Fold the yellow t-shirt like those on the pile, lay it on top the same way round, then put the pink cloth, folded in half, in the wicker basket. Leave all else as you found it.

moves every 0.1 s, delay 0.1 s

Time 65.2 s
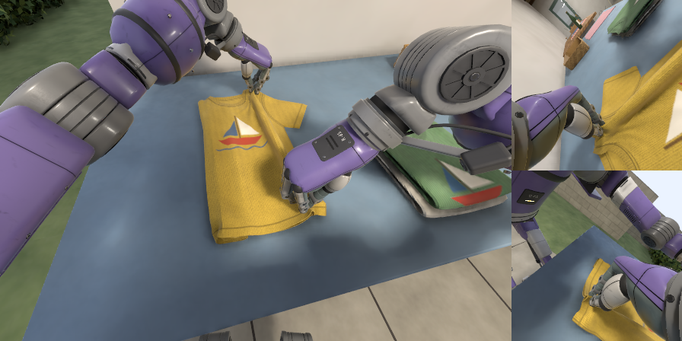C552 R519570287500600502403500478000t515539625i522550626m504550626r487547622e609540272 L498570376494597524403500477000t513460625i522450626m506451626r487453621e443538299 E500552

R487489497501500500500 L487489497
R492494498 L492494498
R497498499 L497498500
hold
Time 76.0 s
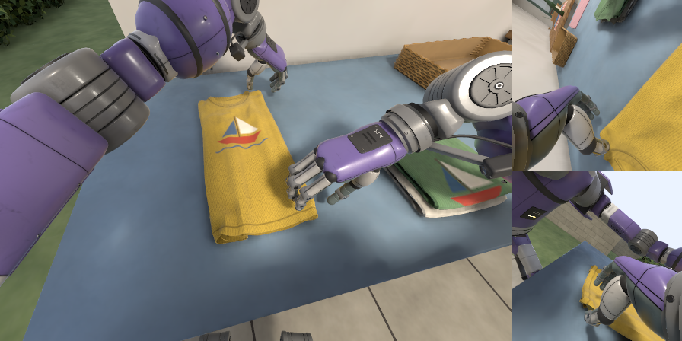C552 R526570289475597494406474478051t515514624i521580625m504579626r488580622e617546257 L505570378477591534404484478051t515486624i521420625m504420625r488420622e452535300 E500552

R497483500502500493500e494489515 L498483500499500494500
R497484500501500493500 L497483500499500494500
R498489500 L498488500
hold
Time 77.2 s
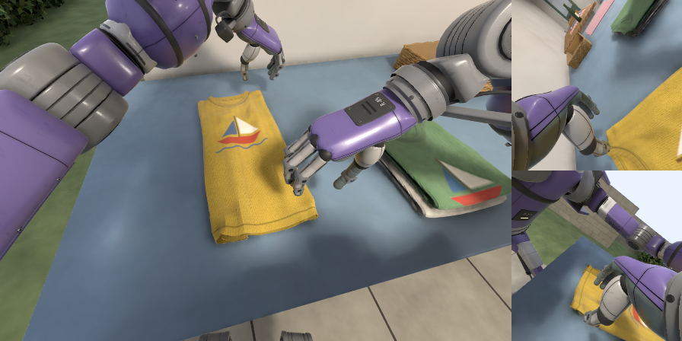C552 R525562291487599496402486484054t515512624i521581625m504582626r488582622e614542264 L502562375486595529404495471055t515488624i521418625m504419625r488418622e445534299 E500552

R498497514498511499500 L488497486498489497500
R497497516498513499500 L487498485498488497500
R496498515499513499500 L487498484497487496500e476503494
R496498517499514498500 L486498483497486496500
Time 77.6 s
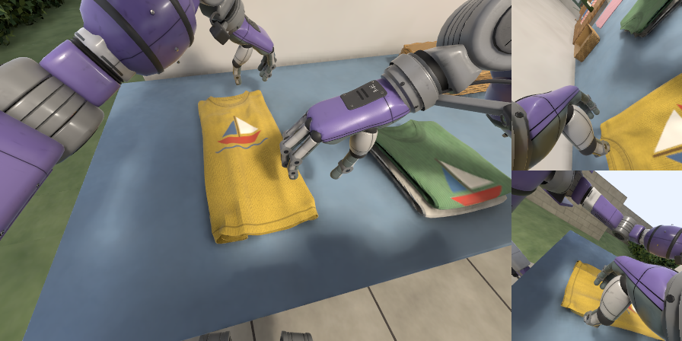C552 R524561297487599496401487500055t515512624i521582625m504582626r488582622e613541265 L497561370485596525410497457055t515488624i521418625m504419625r488418622e435537298 E500552

R496498517498515498500 L486497483497485496500
R496498518498516498500 L485498482496484496500
R496498518498516498500 L486498482496484496500
R495498518498516498500 L486499481497484496500
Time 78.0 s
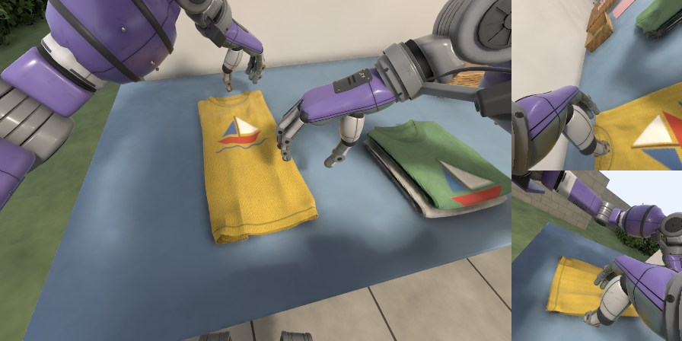C552 R522560304489599496403490521055t515512624i521582625m504582626r488582622e611540268 L491560362486597518421500438055t515488624i521418625m504419625r488418622e426538295 E500552

R495499518498517498500e495494508 L487499481497483496500
R494499519498517498500e494493509 L488499481496483495500
R494499518498517499500 L489499481496483495500
R494500518498517498500 L489500481496483496500
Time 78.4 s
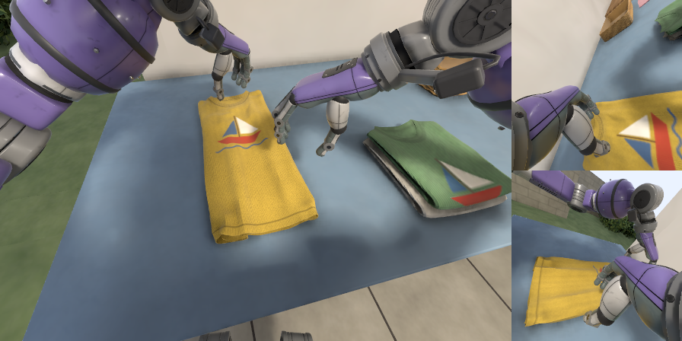C552 R520559312491599494412495546055t515512624i521582625m504582626r488582622e608537273 L486560353490599510441502420055t515488624i521418625m504419625r488418622e417541291 E500552

R494500518498517498500 L491500480496483496500
R494499518499517498500 L491499481496482496500
R494500516499517498500 L492500481496483496500
R494501516499516499500 L493501482497484496500
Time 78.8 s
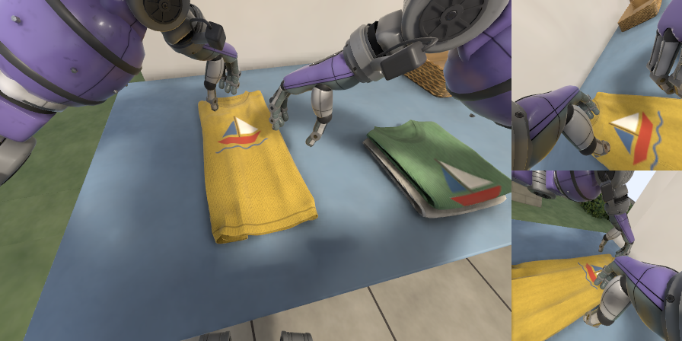C552 R518559319492599494423498564055t515512624i521582625m504582626r488582622e605537277 L482560346494600504460501409055t515488624i521418625m504419625r488418622e415542289 E500552

R494502515499515500500 L495502482498485495500
R494505514499514500500 L496504483499486495500
R493506513500513501500 L495506484499487495500
R493508513500512501500 L496509484499488495500e492504494
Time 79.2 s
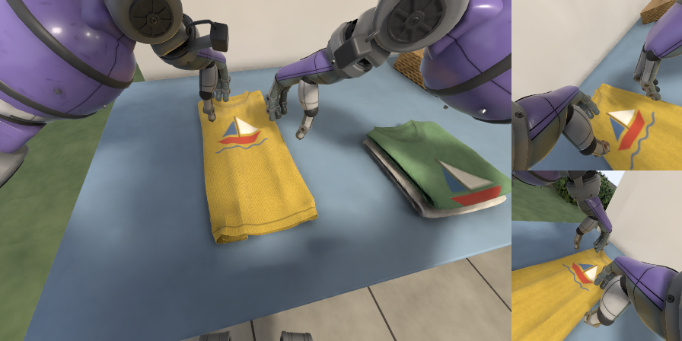C552 R515560325491599493439500579055t515512624i521582625m504582626r488582622e600536281 L480560338501600501481501402055t515488624i521418625m504419625r488418622e412544287 E500552

R493510512500511501500 L497510485499489495500e492505494
R494511510500511501500 L497511486499490496500
R494510509500510501500e493501505 L498510488499490496500
R494510508500509500500 L498509489500491496500
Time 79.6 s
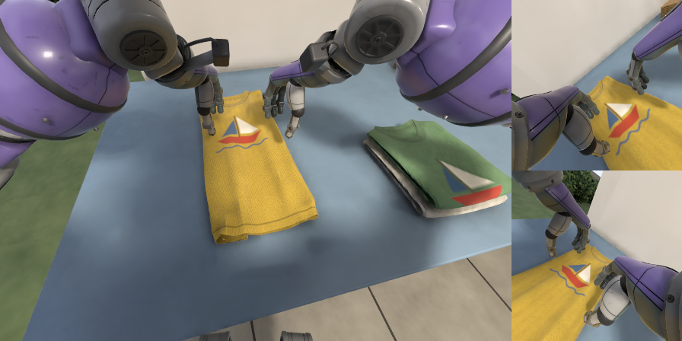C552 R512564330489599495453499588055t515512624i521582625m504582626r488582622e597538284 L479564332508600500497500400055t515488624i521418625m504419625r488418622e409546284 E500552

R494509508500508500500 L498509490500492497500
R495509506500507501500 L499508491499493497500
R497507505500506501500 L500507493499494498500
R498504503 L500504496
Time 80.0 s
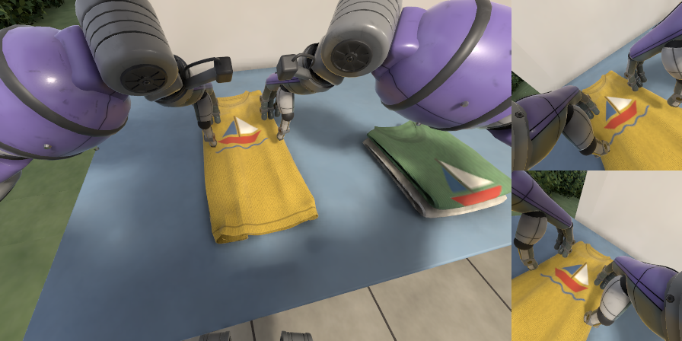C552 R510568333487599496464500593055t515512624i521582625m504582626r488582622e594539286 L478568328513599501509500400055t515488624i521418625m504419625r488418622e408549282 E500552

R499501501500501500500 L500502498500499500500
hold
hold
R500502500 L501502500
R499505500 L501505500
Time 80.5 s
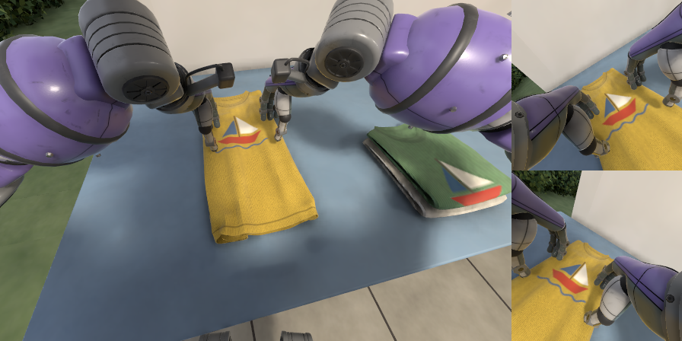C552 R509569334487599496467500594055t515512624i521582625m504582626r488582622e593540286 L478569327513599501512500401055t515488624i521418625m504419625r488418622e408550282 E500552

R499509499 L501509500
R499511499 L501511499500500499500
R499512499 L501511499
R499511499 L501510499
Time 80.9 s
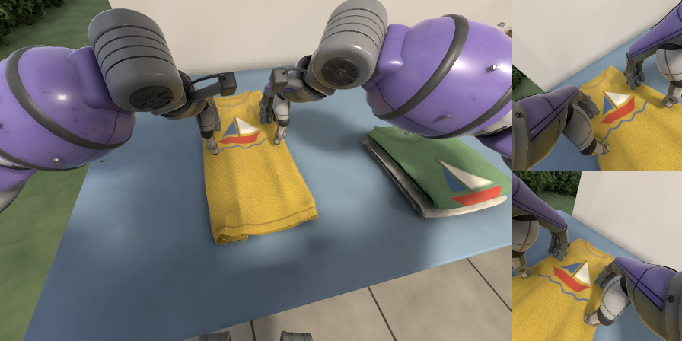C552 R509572334487599496467500594055t515512624i521582625m504582626r488582622e593541286 L479572327514599501512500401055t515488624i521418625m504419625r488418622e407552281 E500552

R499509499 L501509500
R500507500 L501507500
R500504500 L500504500
L500502500
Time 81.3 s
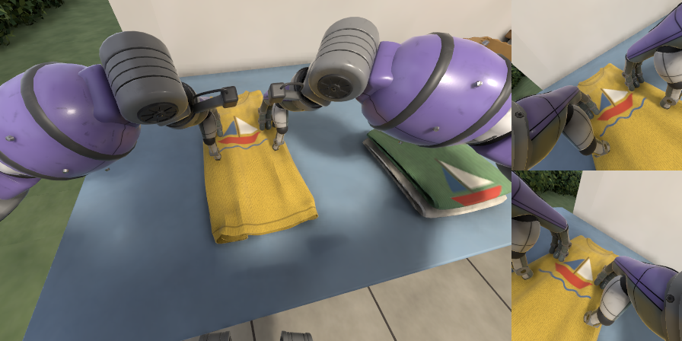C552 R509576333487599496467500594055t515512624i521582625m504582626r488582622e593543285 L479576326514599501512500401055t515488624i521418625m504419625r488418622e407554280 E500552

hold
R500500500499501500500
hold
R500500500500500500500
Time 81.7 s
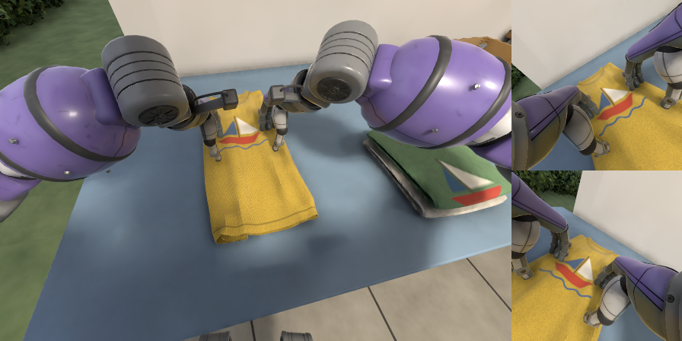C552 R509576333487599496468500595055t515512624i521582625m504582626r488582622e593543285 L479576326514599501512500401055t515488624i521418625m504419625r488418622e407554280 E500552

hold
hold
R500502500 L500502500
R499503500 L500503500
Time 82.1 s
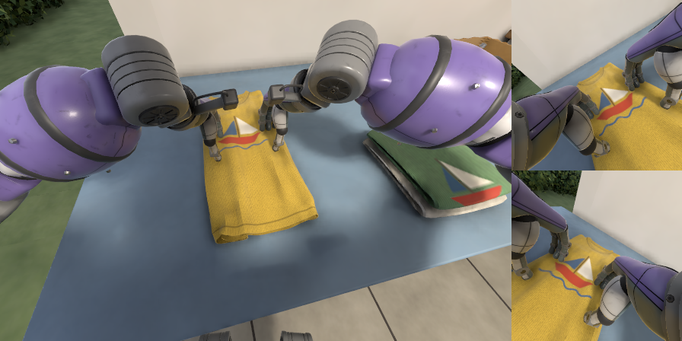C552 R509576333487599496467500595055t515512624i521582625m504582626r488582622e593544285 L479576326514599501512500401055t515488624i521418625m504419625r488418622e407554280 E500552

R499503500 L501504500
R499503500 L501503500
R500504500 L501503500
R500504500 L500504500
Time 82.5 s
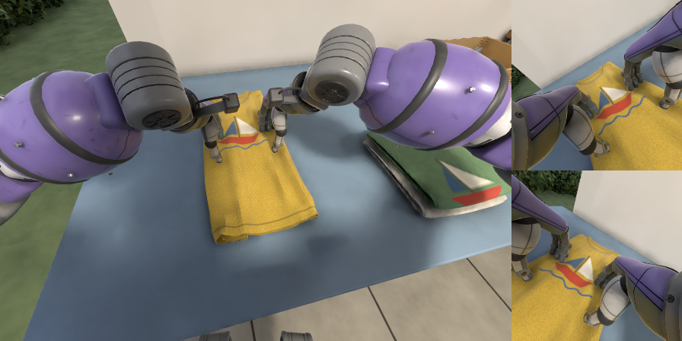C552 R509577333487599496468500595055t515512624i521582625m504582626r488582622e593544285 L480577326514599501512500401055t515488624i521418625m504419625r488418622e407555280 E500552

L500504500m500499500
R500502500 L500504500
hold
hold
Rt500499500
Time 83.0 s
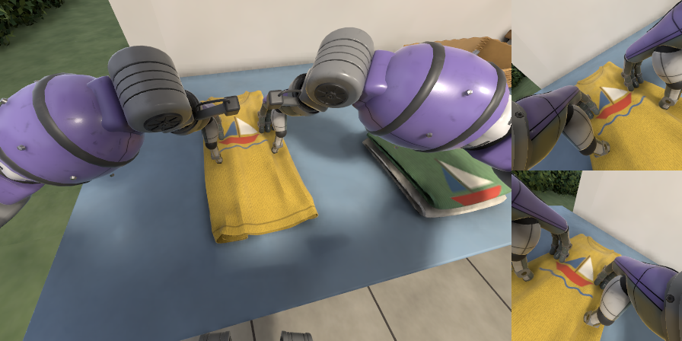C552 R509578333487599496468499595054t515512624i521582625m504582625r488582622e593545285 L480578327514599502512501401055t515488624i521418625m504419625r488418622e407555279 E500552

R500503500498500499500 L501503500498500500500
R500503500496500499500 Lm500498501
R500504500 L500504500498500500500
Lt499500500
Ri501501500 Lr499500499
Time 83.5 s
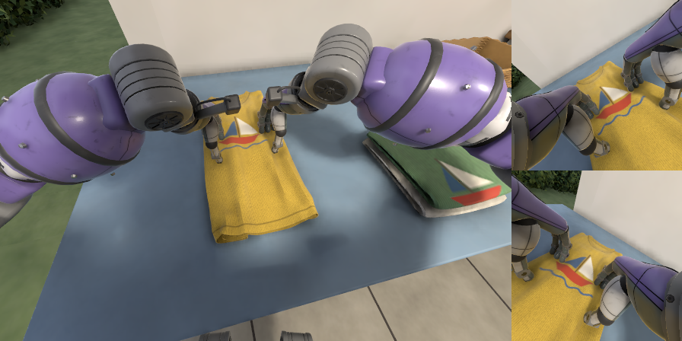C552 R509578333487599494468502595055t515512624i521582625m504582625r488582622e592544286 L480578327514599501512500401055t515488624i521418625m504419625r488418622e407555280 E500552

R500504500498500499500
hold
hold
Lr501500501
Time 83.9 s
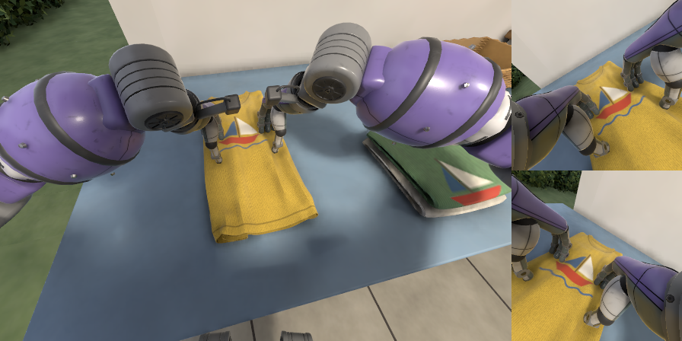C552 R509578334488599493467503595055t515512624i522582625m504582625r488582622e592544286 L480578327514599501512500401055t515488624i521418625m504419625r487418621e407555280 E500552

Ri500501500
Rr500500499 Lt500500501m499498502
Ri499500500
hold
R500505500t500502500i499499500m500498501r500498500 Lt500499500i500502500m500500501r500502500
Rt500505500i500495500m500495500r500495501 Lt500497499i500505500m500505500r500505500
hold
R500504499t500505500i500495500m500495500r500495500 Lt500496500i500505500m500505500r500505500
